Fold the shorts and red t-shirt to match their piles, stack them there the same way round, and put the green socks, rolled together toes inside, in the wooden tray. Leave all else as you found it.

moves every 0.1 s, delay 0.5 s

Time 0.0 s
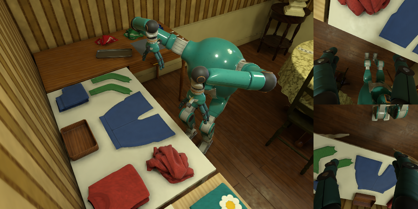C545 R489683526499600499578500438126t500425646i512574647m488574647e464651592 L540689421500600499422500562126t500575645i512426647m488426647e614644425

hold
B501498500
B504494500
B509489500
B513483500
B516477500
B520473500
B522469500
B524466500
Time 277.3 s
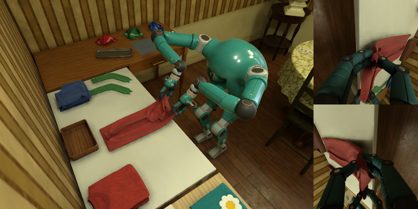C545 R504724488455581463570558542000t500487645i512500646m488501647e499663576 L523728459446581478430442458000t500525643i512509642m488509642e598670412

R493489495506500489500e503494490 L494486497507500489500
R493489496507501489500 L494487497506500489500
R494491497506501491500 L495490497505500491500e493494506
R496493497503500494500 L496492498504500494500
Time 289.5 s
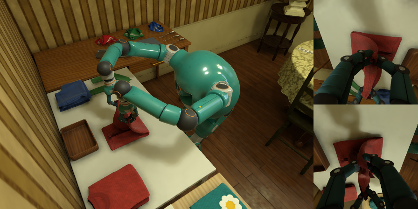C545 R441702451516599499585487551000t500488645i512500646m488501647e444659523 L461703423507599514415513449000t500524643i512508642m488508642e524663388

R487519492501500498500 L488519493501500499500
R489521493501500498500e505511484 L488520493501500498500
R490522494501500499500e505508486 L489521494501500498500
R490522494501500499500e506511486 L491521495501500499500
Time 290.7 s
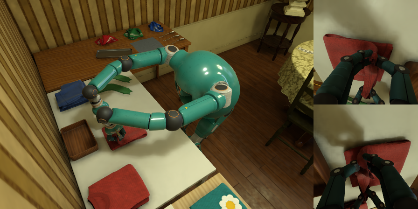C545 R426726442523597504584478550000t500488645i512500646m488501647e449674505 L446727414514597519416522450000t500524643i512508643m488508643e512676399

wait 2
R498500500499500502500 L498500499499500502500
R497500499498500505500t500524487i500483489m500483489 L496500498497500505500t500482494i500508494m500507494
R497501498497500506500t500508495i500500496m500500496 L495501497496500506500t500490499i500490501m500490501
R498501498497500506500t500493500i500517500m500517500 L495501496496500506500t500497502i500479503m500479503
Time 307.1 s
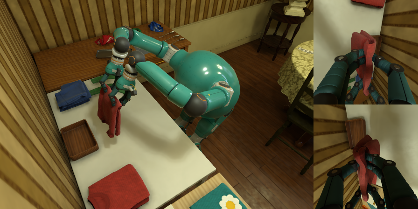C545 R436668444463588470576547545003t500483645i512503646m488503646e451639532 L450669420456588482424453455006t500518646i512495646m488496646e533643390

B517531522
B519534524
B520535525
B520535525
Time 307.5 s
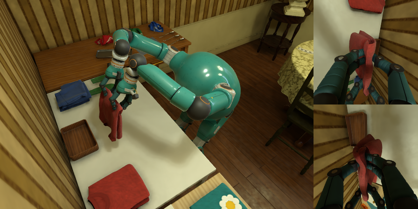C545 R438668432464588469574547548003t500483645i512503646m488503646e450639521 L453669409457588480426453452006t500518646i512495646m488496646e537643381

B518533524
B517530522
B515526519
L500500501 B512522516
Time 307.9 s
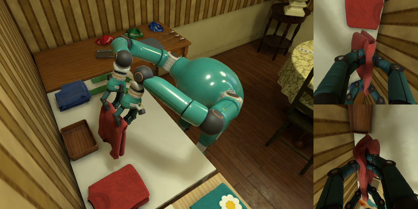C545 R444668406467588467571547553003t500483645i512503646m488503646e450639496 L461669384458588477429453447006t500518646i512495646m488496646e546643363

B509516512
B505509507
hold
hold
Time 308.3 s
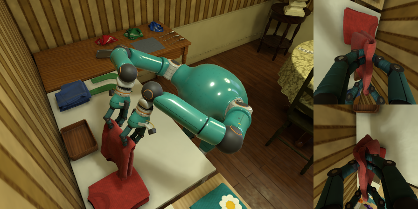C545 R452668383469588465567547557003t500483645i512503646m488503646e452639473 L470669362460588475433453443006t500518646i512495646m488496646e557643346

hold
hold
hold
hold
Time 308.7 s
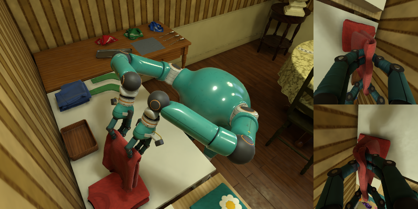C545 R455668374470588464566547559003t500483645i512503646m488503646e453639464 L474669354461588474434453441006t500518646i512495646m488496646e561643341

hold
hold
hold
hold
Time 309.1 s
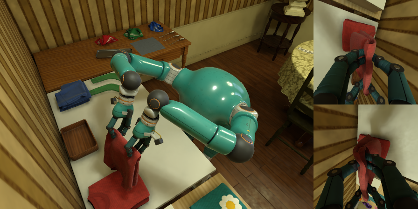C545 R455668375470588464566547559003t500483645i512503646m488503646e453639465 L473669354461588474434453441006t500518646i512495646m488496646e561643341

hold
hold
R498501496498501502500 L498501496498501502500
R497502492497502504500 L495502491497502504500
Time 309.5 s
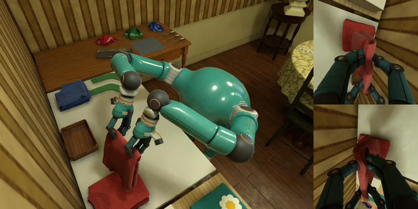C545 R455668375470588464566547559003t500483645i512503646m488503646e453639465 L473669354461588474434453441006t500518646i512495646m488496646e561643341

R495504489496502506500 L493504486496502506500
R494505487494503507500 L492505484495503507500
R494506486494504507500 L491506484494504507500
R494507486494504507500 L491507484494504507500
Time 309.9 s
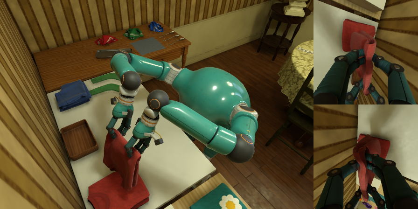C545 R455668374469587463566548558003t500483645i512503646m488503646e453639465 L473669354459587473434452442006t500518646i512495646m488496646e561644340

R493508487494503507500 L491508484494503508500
R493510488494503507500 L490509485494503508500
R492512487494504508500 L489511485494504508500
R492513487495504508500 L489513484495504507500m500522488
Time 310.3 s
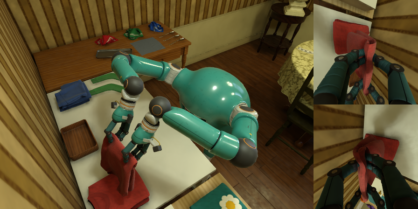C545 R452670369459581458563558551003t500483645i512503646m488503646e453640462 L469671347450581469437442449006t500519646i512495646m488496646e564647337

R492515487495503507500 L489515484496503507500i500522488
R492517488495503506500 L489517486496503507500
R492519489496503506500e502506490 L489518487496503506500
R493518490496503506500 L490518488496503506500
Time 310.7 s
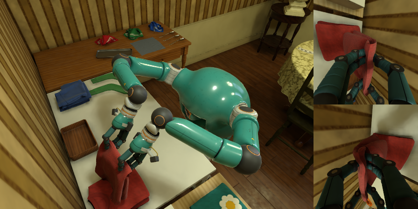C545 R448674363448572454559569542003t500483645i512503646m488503646e453642459 L465675341440572465441431458006t500519646i512496646m488497646e567652334

R495515492497502505500 L493516490496503505500
R496511495498502503500 L495511493497502504500
R498506498 L497505497
hold
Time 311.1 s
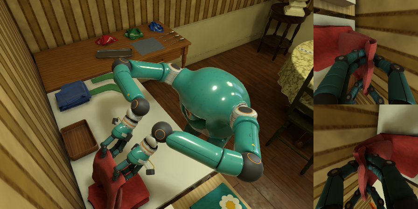C545 R444681358439564453554577535002t500483645i512503646m488503646e454646455 L459681334432564465446423465006t500519646i512496645m488497646e569658331

hold
hold
L500500500
hold
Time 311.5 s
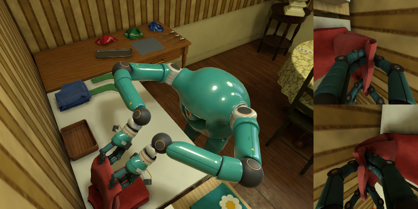C545 R443685355435559453551581531002t500483645i512503646m488503646e454648453 L457686331427559464450419470006t500519646i512496645m488497646e570662329

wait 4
R498496499 L499496499
R497491498 L497491498
R496487497 L496487498e497493503
R494486496 L495486497e496491504
R492485496499500501500 L493485495
R491487495 L491487494
R489491493 L488491493
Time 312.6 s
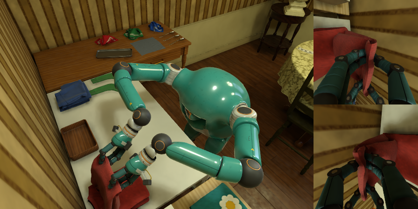C545 R442684355435559453551581531002t500483645i512503646m488503646e454648453 L456685331427559464450419470006t500519646i512496645m488497646e570661329

R487496491 L487496492
R485500491 L486499491
R486502492 L486501492
R489502493 L488502493
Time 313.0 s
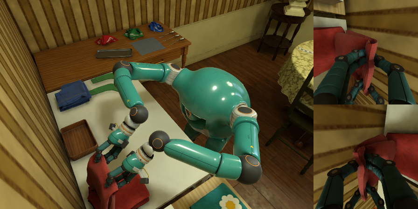C545 R439678353434558452550581530002t500483645i512503646m488503646e455646452 L454679329427559464450419470006t500519646i512496645m488497646e567658331

R492501495 L492502495
hold
L499500499
R500500500 L500499500
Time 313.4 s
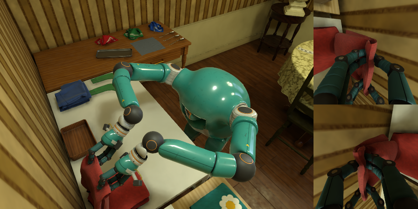C545 R434677350434559452550581530002t500483645i512503646m488503646e456648450 L448678326428559464449419469006t500519646i512496645m488497646e562659333

hold
hold
hold
hold
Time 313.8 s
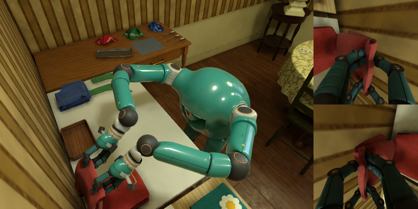C545 R431677348434559452550581530002t500483645i512503646m488503646e456649449 L445679324428559464450419469006t500519646i512496645m488497646e560660334

hold
hold
hold
hold
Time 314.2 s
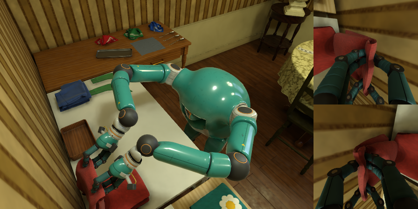C545 R431677348434558452550581530002t500483645i512503646m488503646e456649449 L445678324427559464450419469006t500519646i512496645m488497646e560660334

hold
hold
hold
hold
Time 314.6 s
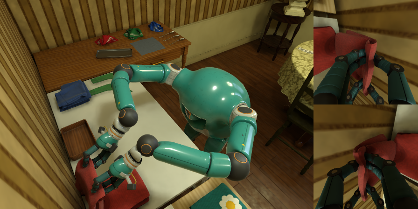C545 R431677348434558452550581530002t500483645i512503646m488503646e456649449 L445678324427559464450419469006t500519646i512496645m488497646e560660334

hold
hold
hold
R500504500 L500505500
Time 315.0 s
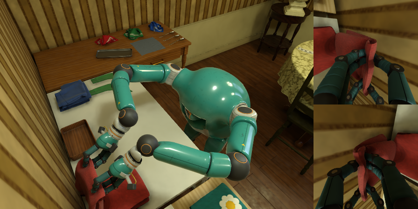C545 R431677348434558452550581530002t500483645i512503646m488503646e456649449 L445678324427559464450419469006t500519646i512496645m488497646e560660334

R500509500 L500509500
R501514501 L501514500499501501500
R502516502499500501500e497503502 L502516501
R504517503 L504518502499500501500
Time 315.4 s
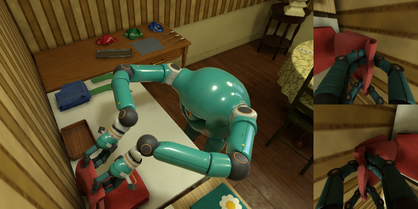C545 R431677348434558452550581530002t500483645i512503646m488503646e456649449 L445678324427559464450419469006t500519646i512496645m488497646e560660334

R505516504499500501500 L505515503499500502500
R509513506499500501500 L509513505
R512509507 L513509507499500501500
R514506509500500501500 L514507509499500501500
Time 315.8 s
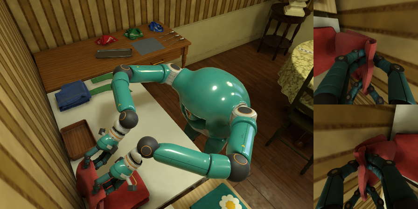C545 R431682348434558452550581530002t500483645i512503646m488503646e455651450 L445683324427558464450419470006t500519646i512496645m488497646e561662333

R515506509500500502500 L514506509e511499496
R514506509 L514506508500500501500e512499496
R513507509499501501500 L514506508499500502500e512500496
R513508509 L514508508
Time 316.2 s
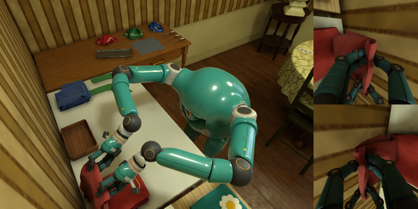C545 R434688350433556451549583529002t500483645i512503646m488503646e453652451 L448689326426556464451417471006t500519646i512496645m488497646e565665330

R513509508499500501500 L513509508499500501500
R512510508 L512510507
R512510507500500501500 L512511507499500501500
R512511507500500501500 L512511507
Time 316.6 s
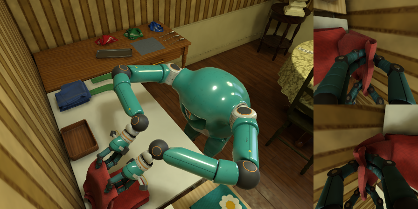C545 R440691354432555451547584528002t500483645i512503646m488503646e453652452 L454692330425555463453416472006t500519646i512496645m488497646e571665328

R512511507499500501500 L512511506499500501500
R511512507499500501500 L511512507499500501500
R511513507e502501496 L510513507
R510513506500500501500 L510513506500500501500
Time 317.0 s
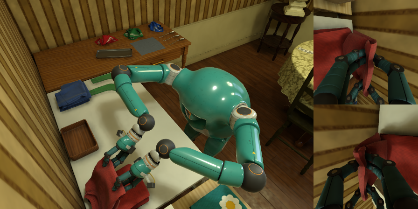C545 R446695357431553450546585527002t500483645i512503646m488503646e452652452 L460695333424553463454415473006t500519646i512496645m488497646e575667327

R510513506 L510513505
R509514506500500501500 L509514505
R508514506 L508514505499500501500
R508515506 L508515505
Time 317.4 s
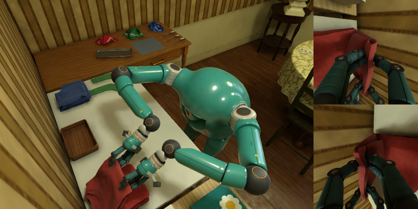C545 R451700360431552450544586527002t500483645i512503646m488503646e452654451 L465701336423551462456414474006t500519646i512496645m488497646e578669325

R508515505 L508515505
R507515504 L508516504e503506499
R507516504 L507516503e503505499
R506516504 L506516504e502507499
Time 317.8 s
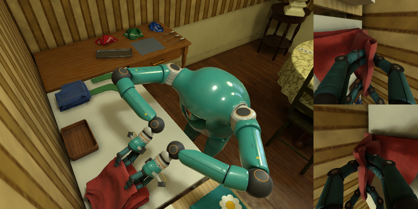C545 R455705362430550450543586526002t500483645i512503646m488503646e453656449 L469706339423551462457414474006t500519646i512497645m488497646e580673324

R505515504 L505515503e502508499
R504513503 L504513502e500508500
R503510502 L502510502e501505499
R501505501 L501506501
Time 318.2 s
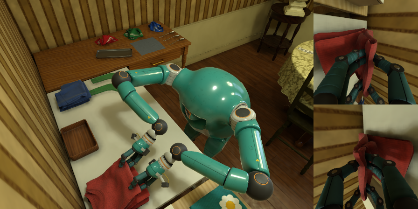C545 R458712364430550450543586526002t500483645i512503646m488503646e453660447 L473713341422550462457413474006t500519646i512497645m488497646e582676324

R500501500499500500500
hold
hold
hold
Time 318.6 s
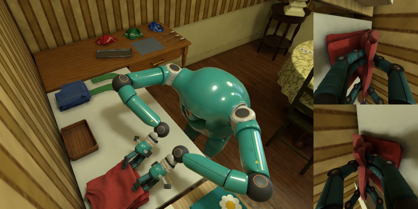C545 R460718366430550450543586526002t500483645i512503646m488503646e453663445 L474719342422550462457413474006t500519646i512497645m488497646e582679324

hold
R503501501 L503501501
R506502503 L506502502
R508503504 L508503503
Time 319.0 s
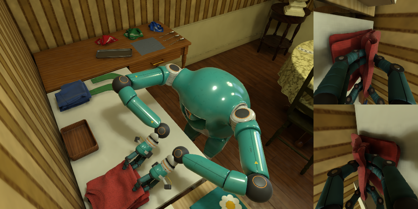C545 R460719366430550449543587526002t500483645i512503646m488503646e453663445 L475720342422550462457413474006t500519646i512497645m488497646e582679324

R507503503 L508503503
R504502502 L505502502
hold
hold
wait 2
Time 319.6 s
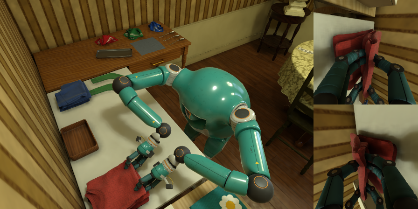C545 R463720367430550449543587526002t500483645i512503646m488503646e453663444 L477721343422550462457413474006t500519646i512497645m488497646e584679323

R501499501t500526486i500483489m500481489 L501499501t500471485i500517491m500517490
R503498501t500513494i500498496m500497496 L502499502500500499500t500485492i500502497m500502496
R503498502501500499500t500496499i500517500m500516500 L503498502t500501498i500484501m500484501
R503498502t500490501i500522502m500522501 L504498502t500508499i500478501m500478501
R503498502t500487502i500522502m500523501 L504498502501500500500t500510500i500479501m500478501
R504498502i500513501m500514501 L503498501501500499500t500509501m500486501
R504498502501500499500t500497500i500505500m500505500 L503498501t500503500i500496500m500495500
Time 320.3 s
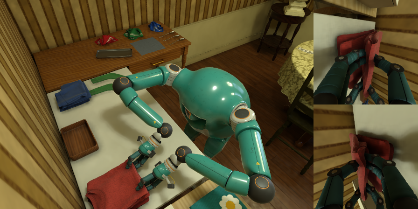C545 R464720367430550449543587526003t500483645i512503645m488503646e454663444 L478721344422550462457414474006t500519646i512496645m488497645e584679323

R503498502i500500499 L503499502m500501500
R502499502i500499500m500499500 L503499503501500499500t500499500m500502500
R504498502500501499500 L504498503
R509497505501500497500m500499500 L508497505501500498500i500501500
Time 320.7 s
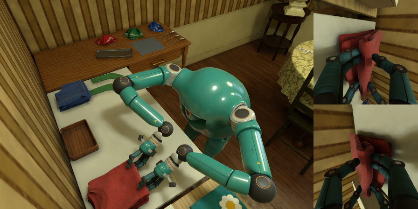C545 R465719368430551450544586527034t500474646i512525647m488525647e454663444 L480720345423551462456414473034t500526645i512475646m488475646e585678323

R513495508502500496500 L513496508502500496500
R514493509503500496500e503490500 L515493509503500495500e504486500
R514491509503500495500 L514490509503500495500
R513488508504500494500 L513488508504500494500
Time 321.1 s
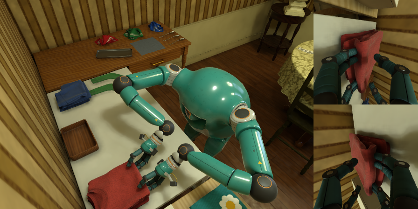C545 R467719369431552450545585527037t500473645i512527647m488527647e454662444 L481720345424553463455415473037t500527645i512473646m488474646e586678323

R511486507505500493500 L511486507505500493500
R509483505505500493500 L508483505505500492500
R507482504504501493500 L506482504504500492500
R505481502504500493500 L505482503504500493500
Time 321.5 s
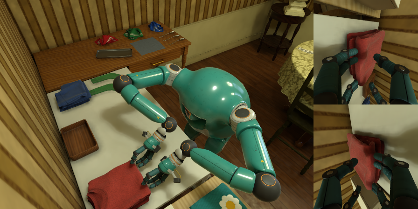C545 R472716372434558452550582530037t500473645i512526647m488526647e455659444 L487717349427558464450419470036t500527645i512474646m488474646e588673323

R504481502504500493500 L504481503504500494500
R503481502504500494500 L504480502504500494500
R503482501503500495500 L503482502503500495500
R501488500 L501489501502500497500e499490503
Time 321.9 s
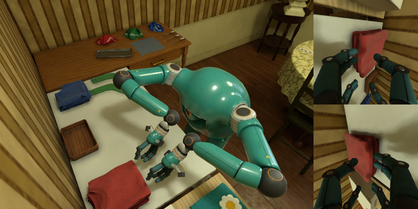C545 R477710375440567456558574535037t500473645i512526647m488526647e455654447 L491711351433567468442426465036t500527645i512474646m488474646e589666324

hold
hold
L500500500
hold
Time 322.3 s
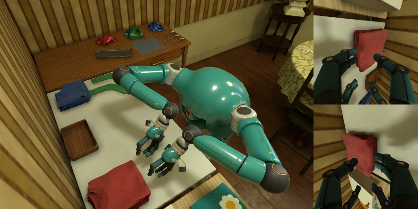C545 R479702376447575460565566539037t500473645i512526647m488526647e455650450 L493703352440575472435434461036t500527645i512474646m488474646e590661325

B500498499
B499495497
B499492496
B499490494
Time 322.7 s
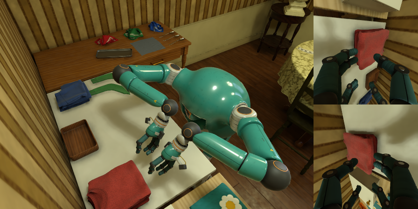C545 R479700376448576461566565539037t500473645i512526647m488526647e455650450 L493701353441576473434436461036t500527645i512474646m488474646e589660326

B499487492
R500500500 B498483490
B498480489
B498478488
B498476486
